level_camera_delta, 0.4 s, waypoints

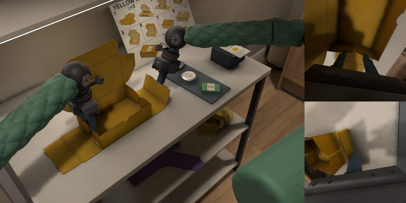R 2 793 917, -34 89 -29, 67 45 59, 0. L -245 760 694, -1 100 1, 66 1 -75, 49. Camera 841, -2 69 72, 100 3 0

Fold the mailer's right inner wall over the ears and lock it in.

R480472488517506500532 L500512499499500500503
